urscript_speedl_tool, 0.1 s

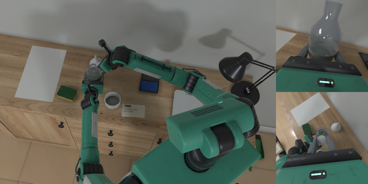R -93 1201 746, -49 82 29, 50 -1 87, 34. L -131 1357 777, 3 27 96, 100 1 -3, 77. Camera 1456, 7 89 45, 100 -8 0

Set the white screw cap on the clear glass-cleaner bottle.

speedl(in_tool([0.024, -0.006, 0.028, 0.00, 0.00, 0.00]), a=5) # right
rq_move(255) # right
speedl(in_tool([0.000, 0.000, 0.000, 0.00, 0.00, 0.00]), a=5) # left
rq_move(99) # left
